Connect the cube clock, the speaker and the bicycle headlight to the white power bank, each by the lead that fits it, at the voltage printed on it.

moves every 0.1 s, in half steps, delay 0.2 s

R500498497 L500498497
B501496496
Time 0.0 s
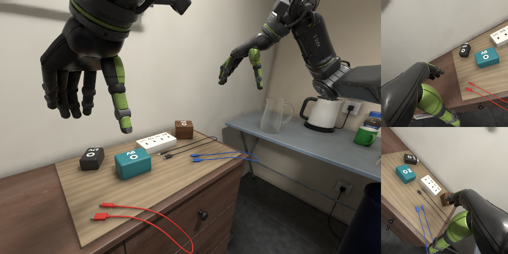C522 R537522381500600499416500555096t515488623i521606624m504606625r487607622l472604602e616518391 L466530315500600499584499445096t515512623i521394624m504394625r487393622l472396602e466505231

B503486487
R503498500 B506473476
B509462466
B511453458
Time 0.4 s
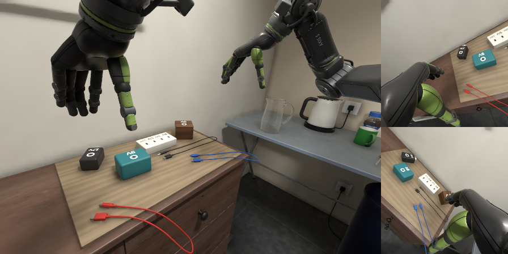C522 R541522385500600500418500557096t515488623i521606624m504606625r487607622l472604602e619518393 L468530321501600500582499443096t515512623i521394624m504394625r487393622l472396602e466505236

B511449454
B511449454
B510453458
B508460464
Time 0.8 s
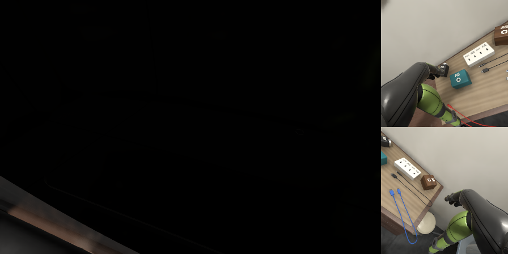C522 R566523411500600499426501567096t515488623i521606624m504606625r487607622l472604602e643518406 L485530357500600499574499433096t515512623i521394624m504394625r487393622l472396602e472505269

B506472475
B504485486
hold
hold
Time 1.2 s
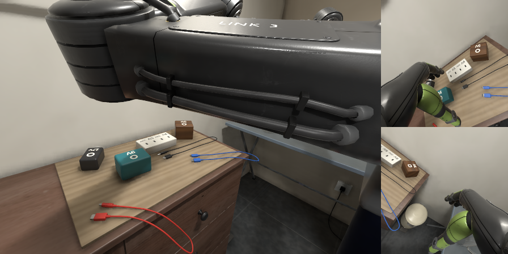C522 R588522427499600499433500574096t515488623i521606624m504606625r487607622l472604602e664518416 L502530381500600499567499426096t515512623i521394624m504394625r487393622l472396602e480505297

hold
hold
hold
hold
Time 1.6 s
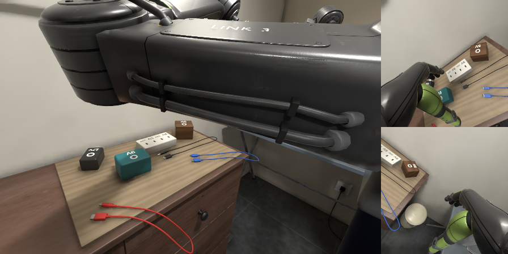C522 R586522425500600500433500574096t515488623i521606624m504606625r487607622l472604602e665518416 L500530379501600499567499426096t515512623i521394624m504394625r487393622l472396602e480505298

hold
hold
hold
hold
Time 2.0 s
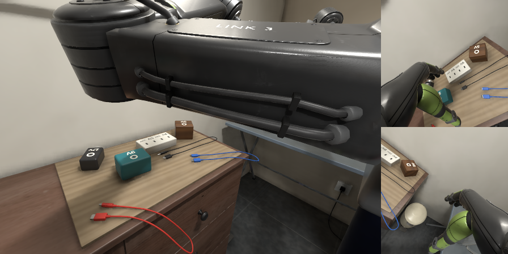C522 R587522427499600499433500574096t515488623i521606624m504606625r487607622l472604602e666518416 L501530381500600499567499426096t515512623i521394624m504394625r487393622l472396602e480505299

Lm500501500
Li498500500m500515500r500508501l500501501
Li496500500m500547485r500538496l502520507
Li495500500m501554465r502562471l505552498
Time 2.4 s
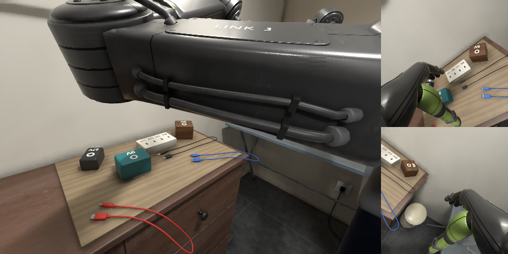C522 R587522426499600499433500574096t515488623i521606624m504606625r487607622l472604602e666518416 L501530381500600499567499426096t515512623i521394624m504395625r487393622l472396602e480505299

Lm502540454r502552451l507562471
Li498500500m502516466r503524452l505539452
Ll502512465
Lm501501495l500499484
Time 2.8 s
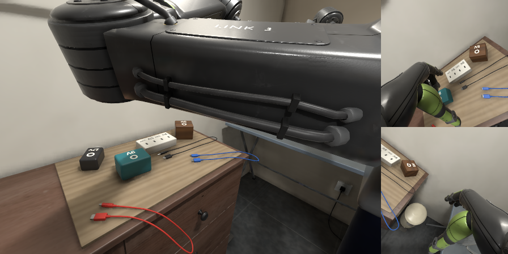C522 R587522426499600499433500574096t515488623i521606624m504606625r487607622l472604602e666518416 L501530381500600499567499426072t515512623i516396624m505454584r490459583l478459587e480505299

hold
L499504498498502501500t500489501i500511501m500500499l500499497
L496516501494502505500
L494534505489506511500t500493501
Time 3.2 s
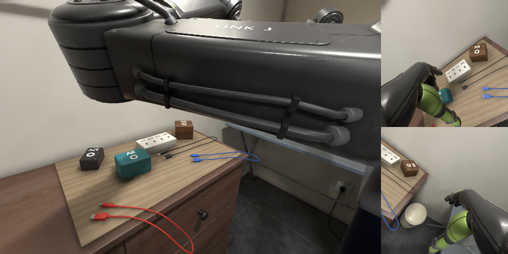C522 R587522426499600499433500574096t515488623i521606624m504606625r487607622l472604602e666518416 L501530381500600499567499426071t515512623i515395624m507456575r490460567l478461561e480505299

L489554509485510517500t500497500i500502500
L486568511480510520500t500493501i500508501m500500499r500500499l501500499
L484576512477510523500t500497500i500502501m499500500
L484578512476512524500t500495501i500506501m500500499
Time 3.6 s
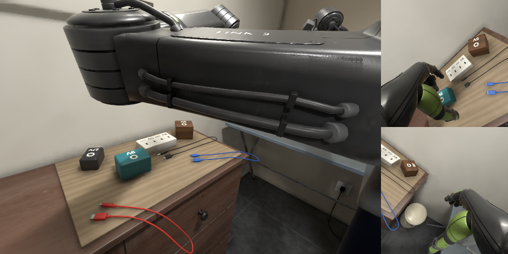C522 R587522426499600499433500574096t515488623i521606624m504606625r487607622l472604602e666518416 L499540382490599489563498422055t515501625i515406625m506456574r490460566l478461560e481507302

L484578512477514526500t500501500i500497500m500500501
L484578512478512524500
L484580512478512524500t500502499
L484580512478512527500
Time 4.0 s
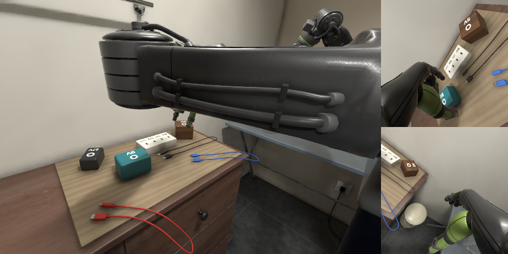C522 R587522426499600499433500574096t515488623i521606624m504606625r487607622l472604602e666518416 L494557385471592473556494418049t515497625i515410626m506456574r490460566l479461559e485510309

L486580511480510526500
L486578511480510526500e531540534
L485576509481510525500
L488564507484508522500
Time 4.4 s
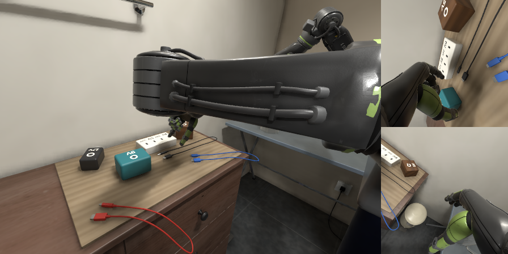C522 R587522426499600499433500574096t515488623i521606624m504606625r487607622l472604602e666518416 L490575388451578461551490415052t515499624i515407626m506456575r490460566l479461559e490516317

L491544505489506516500
L496522501496504508500
L499508498500502503500
hold
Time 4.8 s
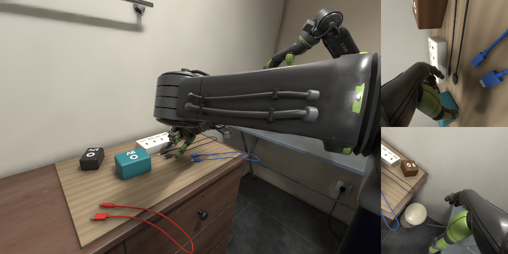C522 R587522426499600499433500574096t515488623i521606624m504606625r487607622l472604602e666517416 L487587389439566456548487413052t515499624i515407626m506456575r490460566l479461559e497524324

hold
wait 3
L499494496
hold
hold
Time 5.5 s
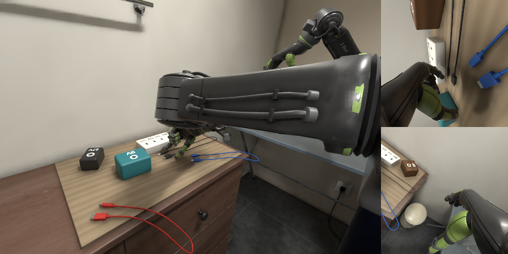C522 R587522426499600499433500574096t515488623i521606624m504606625r487607622l472604602e666517416 L487588390438565457548488413052t515499624i515407626m506456575r490460566l479461559e498524324

hold
L502508499
L504520499
L506526498
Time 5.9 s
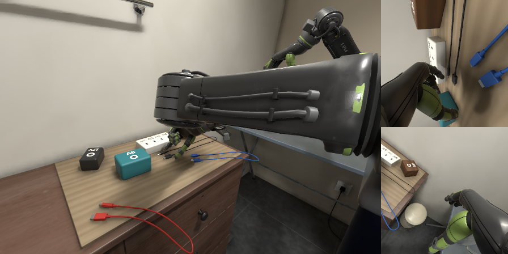C522 R587522426499600499433500574096t515488623i521606624m504606625r487607622l472604602e666517416 L487587389438566457548488413052t515499624i515407626m506456575r490460566l479461559e497524324

L507524492
L513514485
L520504477
L525500473
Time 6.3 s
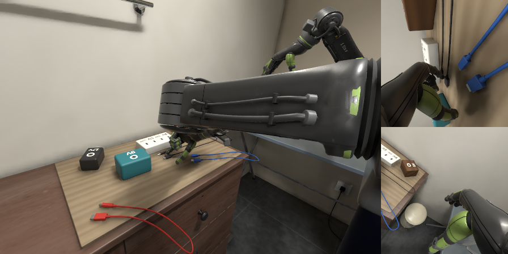C522 R587522426499600499433500574096t515488623i521606624m504606625r487607622l472604602e666517416 L489593389438566457548488413052t515499624i515407626m506456575r490460566l479461559e499527324

L526498472
L530498474
L532498476
L533498477
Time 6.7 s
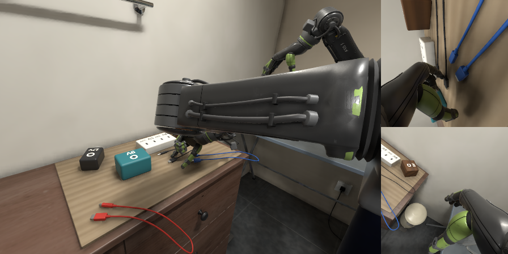C522 R587522426499600499433500574096t515488623i521606624m504606625r487607622l472604602e666517416 L494593384438566457547488413052t515499624i515407626m506456575r490460566l479461559e498527323

L531496478e506490511
L522488486e504480512
L508478497e503486508
L484478512
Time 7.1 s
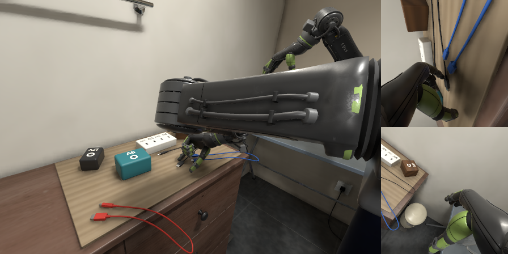C522 R587522426499600499433500574096t515488623i521606624m504606625r487607622l472604602e666518416 L501593379438565457547488413052t515499624i515407626m506456575r490460566l479461559e498527324

L464480525
L451486538
L446492544
L446494544
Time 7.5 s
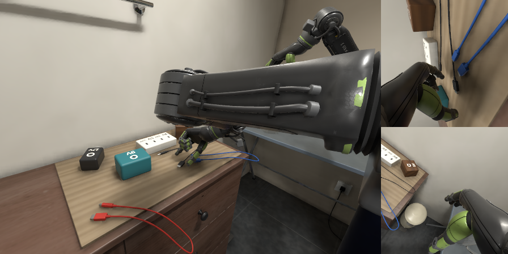C522 R587522426499600499433500574096t515488623i521606624m504606625r487607622l472604602e666517416 L496589383438565457548488413052t515499624i515407626m506456575r490460566l479461559e498523324

L452496540
L464498528
L478500517
hold
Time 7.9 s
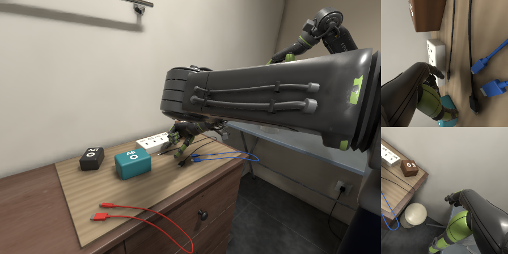C522 R587522426499600499433500574096t515488623i521606624m504606625r487607622l472604602e666517416 L485588393438565456548487413052t515499624i515407626m506456575r490460566l479461559e500522327

L499498498
hold
hold
L500506500498500501500
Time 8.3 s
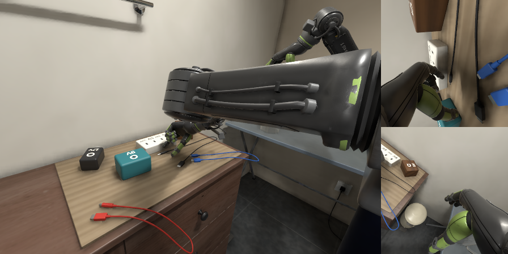C522 R587522426499600499433500574096t515488623i521606624m504606625r487607622l472604602e666517416 L483589395438565457548487413052t515499624i515407626m506456575r490460566l479461559e501522328

L500516500
L502520496501498502500
L504518492
L512510486
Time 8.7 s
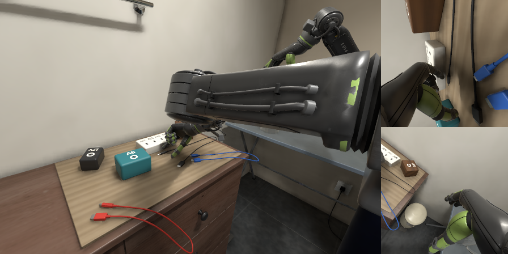C522 R587522426499600499433500574096t515488623i521606624m504606625r487607622l472604602e666517416 L483591395438565456548487413052t515499624i515407626m506456575r490460566l479461559e502524328

L520502480
L522498476
L522498476t500498499i500504498e492504493
L521496478t501491493i500510488e493508491
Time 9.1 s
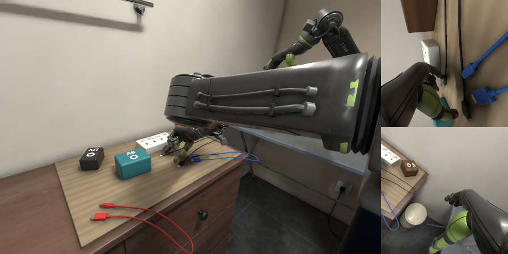C522 R587522426499600499433500574096t515488623i521606624m504606625r487607622l472604602e666517416 L487593392438565456548488413052t515499624i515407626m506456575r490460566l479461559e502525328

L518492481t501487484i500512483e495502494
L511482489t500489484i501510485e497490500
L505478494t500490489i501510493
L499480498500496500500t500490496i501511498
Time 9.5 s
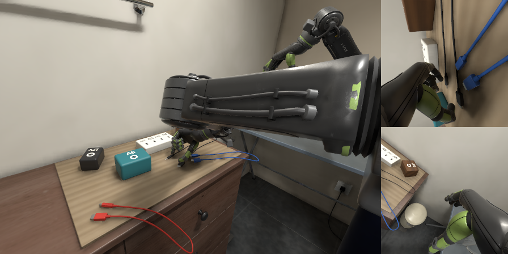C522 R587522426499600499433500574096t515488623i521606624m504606625r487607622l472604602e666517416 L491592388438565456548488413033t517486613i516420611m506456575r490460566l479461559e500525326

L496488501501492502500t501487499i501512500
L495496504501490502500t501491500i501505500
L495498504501488502500i501504500
R500498497 L494500502502488503500t500503499i501505498m500500499
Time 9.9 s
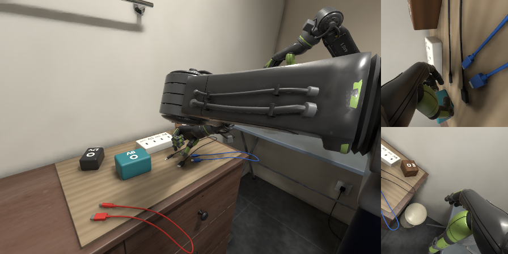C522 R587522426499600499433500574096t515488623i521606624m504606625r487607622l472604602e666518416 L491589388439565454552489415013t517473607i517434608m506456575r490460566l479461559e500523326

L494500502504488502500t500503500i500502500
L494500502504488502500t500499500
L494500502502488503500
L492500503502488503500t501493497i501507497m500500499r500500499l500500499
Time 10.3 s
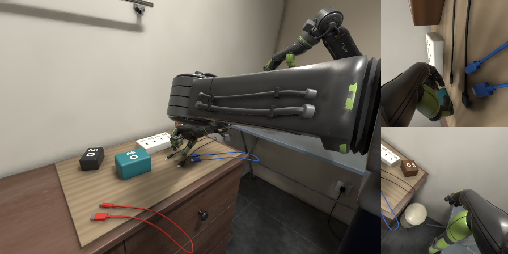C522 R587522426499600499433500574096t515488623i521606624m504606625r487607622l472604602e666518416 L489590389443565450560491420012t517473606i518437607m506456574r490460566l479461559e503525329

L492500503502488503500t500499500i500499500m500500501r500500501l500500501
L495500504502488503500i500498501m500500501r500500501l500500501
L494500502504488502500e517518509
L494500502504488502500
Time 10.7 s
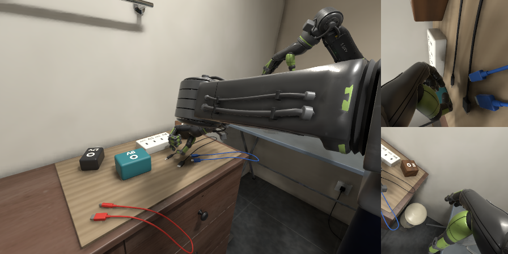C522 R587522426499600499433500574096t515488623i521606624m504606625r487607622l472604602e666518416 L488590390446564446567494426006t518468605i518438607m506456574r490460566l479461559e506526331

L491500502502488503500e521518511
L492500503502488503500e524516512
L494500502502488503500
L494500502504488502500
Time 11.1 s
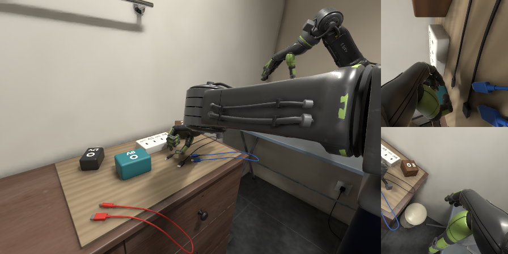C522 R587522426499600499433500574096t515488623i521606624m504606625r487607622l472604602e666518416 L487591391450564442574497433009t517470606i518436608m506456574r490460566l479461560e510530333

L494500502504488502500
L494498502502490503500
L496498501501492502500
hold
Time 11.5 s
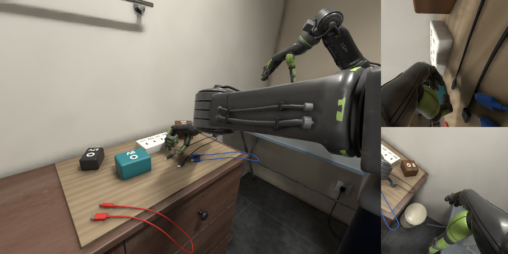C522 R587522426499600499433500574096t515488623i521606624m504606625r487607622l472604602e666518416 L486591392455565439580499440009t517470606i518436608m506456574r490460566l479461560e515531335

hold
hold
hold
L499506498
L497516500
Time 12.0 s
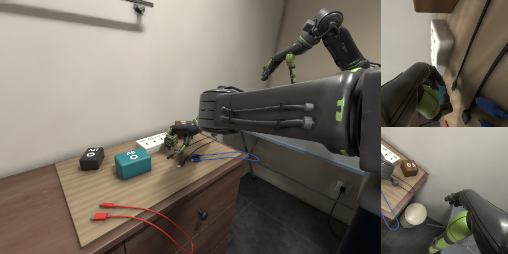C522 R587522426499600499433500574096t515488623i521606624m504606625r487607622l472604602e666518416 L485591393456565438582500442009t517470606i518436608m506456574r490460566l479461560e517532337

L497520500
L499518498
L500516497
L499514496
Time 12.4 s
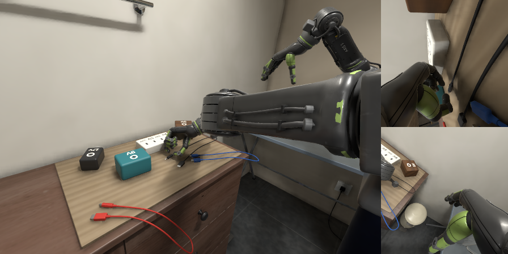C522 R587522426499600499433500574096t515488623i521606624m504606625r487607622l472604602e666518416 L485594393456565438582500442009t517470606i518436608m506456574r490460566l479461560e520534337

L499510496
L500506497
hold
Lt501500500
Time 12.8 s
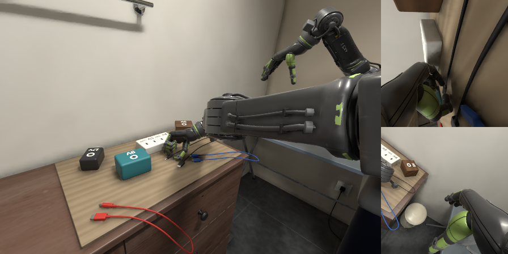C522 R587522426499600499433500574096t515488623i521606624m504606625r487607622l472604602e666518416 L484598393456565438582500443009t517470606i518436608m506456574r490460566l479461560e522536338

Li499500500
Lt501495500i500505500
hold
hold
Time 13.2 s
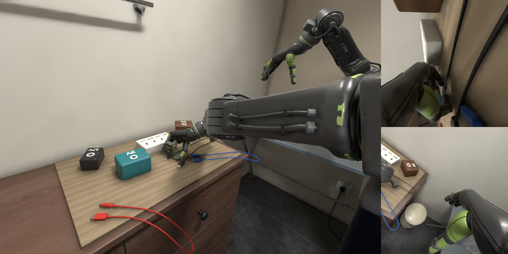C522 R587522426499600499433500574096t515488623i521606624m504606625r487607622l472604602e666518416 L484598393456565438582500442008t517470606i518436608m506456574r490460566l479461560e522536338

Li501505500
Li501505500
Lt501503500i501506500
Lt500504500i501506500
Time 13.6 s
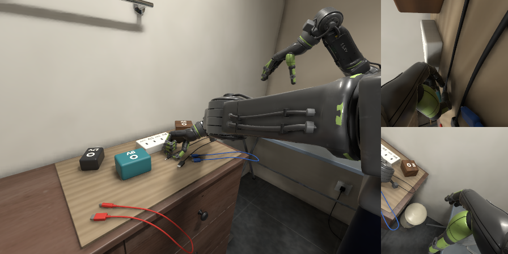C522 R587522426499600499433500574096t515488623i521606624m504606625r487607622l472604602e666518416 L484598393456565438582500442002t517465606i518440608m506456574r490460566l479461560e522536338

Li501506499
Li501506499
Lt501495498i501505497r500500499l500500499
L504506495t501485493i502512492m500500497r500500497l500500498
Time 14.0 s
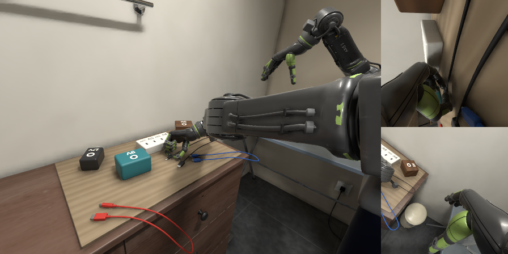C522 R587522426499600499433500574096t515488623i521606624m504606625r487607622l472604602e666518416 L484597394456565438582501442003t518469606i519445608m506456574r490460566l479461560e522536338

Lt503477487i504518485l500500497
L504502495t503477486i504521484m500500497r500500497
L504498495t503476485i504522483m500500497r500500497l501499497
L502488496t503476484m500500497r500500497
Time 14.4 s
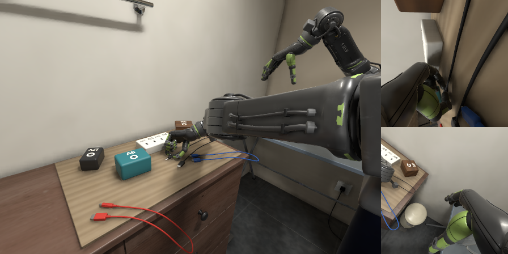C522 R587522426499600499433500574096t515488623i521606624m504606625r487607622l472604602e666518416 L484598393456565438582501442000t518466606i519446608m506456572r490460564l479461557e522536338

L502476496i505523482m500500497r500500497l501499498
L499468496t502480486i504520484m500500497r500500497l500500498
L499468496t502484490i503516488m500500497l500500498
L500476497t501488493i502512491m500500497r500499497l500500498
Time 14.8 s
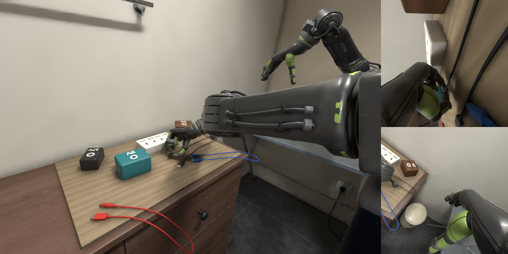C522 R587522427499600499433500574096t515488623i521606624m504606625r487607622l472604602e666518416 L485595393456565438582500442000t517466607i519446609m506456568r491460560l479460554e520534337

Lt501489493m500500497l500499498
Lm500500497
Lm500499498r499499499l500499499
hold
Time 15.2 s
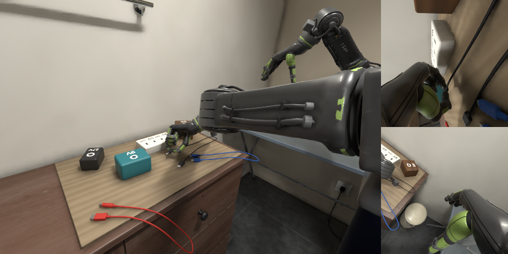C522 R587522426499600499433500574096t515488623i521606624m504606625r487607622l472604602e666518416 L485591393456565438582500442000t517465607i520446609m506456564r491459557l479459552e518531337

L500492497502500499500
L500482500503500498500r500498499
L501472507511500494500
L505466516517500489500
L506468524522500483500
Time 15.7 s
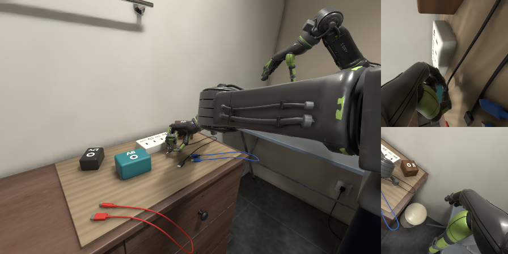C522 R587522426499600499433500574096t515488623i521606624m504606625r487607622l472604602e666518416 L485589394457566438582500442000t517465606i520446609m506455562r490458556l478458551e517530337

L505472529527500479500
L507476532530500480500
L506476534531500478500
L507478535531500478500e482496486
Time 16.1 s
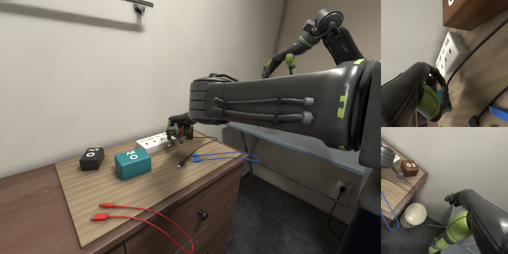C522 R587522426499600499433500574096t515488623i521606624m504606625r487607622l472604602e666518416 L486584400465580450582499442000t517465606i520446609m506455562r490457555l478458551e511525335

L506476534531500478500t502488493i501513490e482500486
L506478531531500478500t502489494i501512491
L504478532531500478500
L506480534531500478500
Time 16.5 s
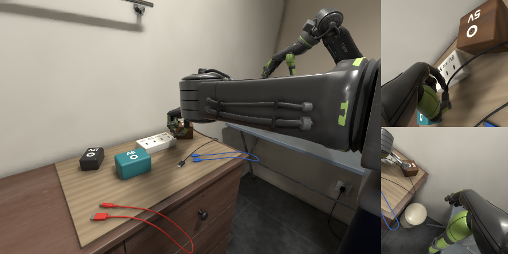C522 R587522426499600499433500574096t515488623i521606624m504606625r487607622l472604602e666518416 L488580409480593470582500442000t518465606i520446609m506455562r490457555l478458551e507524332

L507480532530500477500
L506480531530500477500
L506480531531500478500
L506482531530500480500
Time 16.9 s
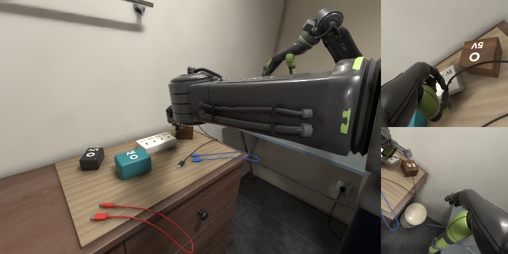C522 R587522426499600499433500574096t515488623i521606624m504606625r487607622l472604602e666518416 L490576417496600493582499442000t518466607i520446609m506455562r490457555l478458551e503523329

L506482534530500480500
L506482534531500478500
L504482532531500478500t502488493i502513491
L504486532531500478500t502485492i502515489
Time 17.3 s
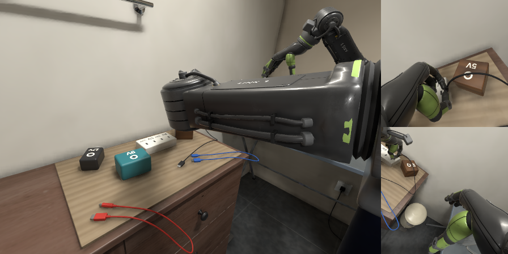C522 R587522426499600499433500574096t515488623i521606624m504606625r487607622l472604602e666518416 L492572426512598515581499442000t518466607i520446609m506455562r490457555l478458551e501525327

L506488534531500478500t502489494i502512492
L507492532531500478500t502487493i503513491
L509496531530500480500t501488493i502512491
L507504525524500482500t501486492i503513490
